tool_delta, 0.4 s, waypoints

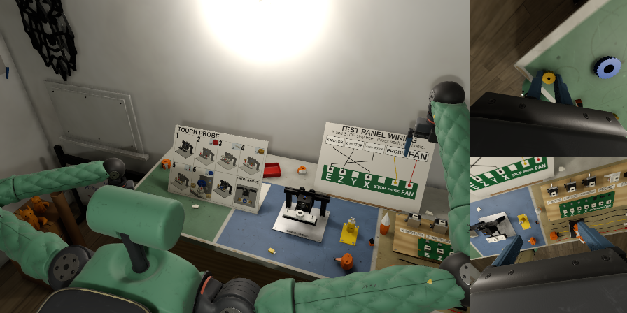R 576 713 927, 0 100 0, 92 0 -39, 110. L -513 1062 1100, -1 100 0, 95 1 30, 23. Base. Camera 1078, -3 60 80, 100 5 0

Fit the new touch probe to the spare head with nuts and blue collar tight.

R500499500 L500500501500500500490 B500500500
